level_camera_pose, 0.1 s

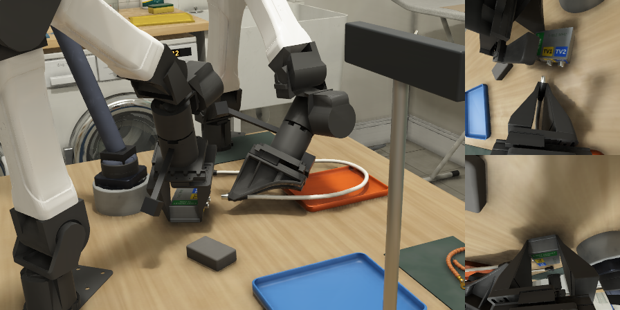R -99 439 881, 4 93 38, -99 0 11, 49. L -18 421 913, -50 73 -46, 7 56 82, 13. Camera 1254, -2 36 93, 100 5 0
R475610470504593538401500511049 L496605478450573454507556582013

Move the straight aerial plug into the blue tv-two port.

R475610470504593537401500511039 L494607482449578464508545589003
